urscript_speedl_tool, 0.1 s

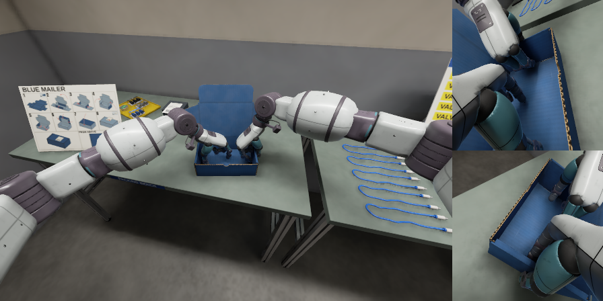R 121 555 525, 34 94 -1, -94 34 -3, 0, tips 22 45 152, 24 73 153, 8 55 86. L -43 563 523, -1 100 0, -92 -1 -38, 52, tips 22 -12 153, 22 -113 154, 8 -54 92. Base. Camera 585, 0 70 72, 100 0 0

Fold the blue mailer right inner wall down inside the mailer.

speedl(in_tool([0.000, 0.000, 0.000, 0.00, 0.00, 0.00]), a=5) # right
rq_move(255) # right
set_thumb([0.000, 0.000, 0.000]) # right
set_index([0.000, 0.000, 0.000]) # right
set_middle([0.000, 0.000, 0.000]) # right
speedl(in_tool([-0.003, -0.022, -0.071, 0.00, 0.00, 0.00]), a=5) # left
rq_move(152) # left
set_thumb([0.003, -0.038, 0.008]) # left
set_index([0.000, 0.051, 0.002]) # left
set_middle([0.000, 0.000, 0.000]) # left
set_base([0.000, 0.002, 0.01])
